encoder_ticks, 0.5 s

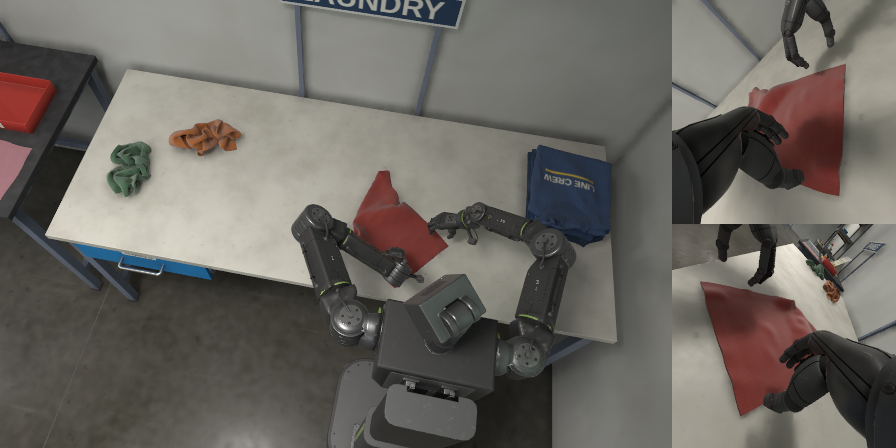R joints 96 17 -136 74 -18 28 102, 546 -36 875, 0 0 -100, 11 99 0, 46, tips 13 10 105, 17 69 105, 4 69 105, -11 69 102, -23 71 92. L joints 85 35 -123 131 26 -81 117, 399 98 878, 0 0 -100, -100 -6 0, 46, tips 12 -10 104, 18 -69 106, 3 -69 105, -10 -69 102, -23 -71 92. Torso joints 764. Base. Camera -287 199 2467, 45 7 -89, 20 -98 2
3138,2245,496,2894,1848,2368,3204,46,13,10,105,17,69,105,4,69,105,-11,69,102,-23,71,92,3015,2441,647,3535,2341,1126,3381,46,12,-10,104,18,-69,106,3,-69,105,-10,-69,102,-23,-71,92,764,0,0,2048

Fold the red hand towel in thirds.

3029,2230,551,2801,1796,2405,3141,46,13,10,105,17,69,106,4,69,106,-11,69,102,-23,71,92,2971,2351,574,3447,2309,1128,3511,47,13,-10,104,17,-69,106,3,-69,105,-10,-68,102,-23,-71,92,763,0,0,2048
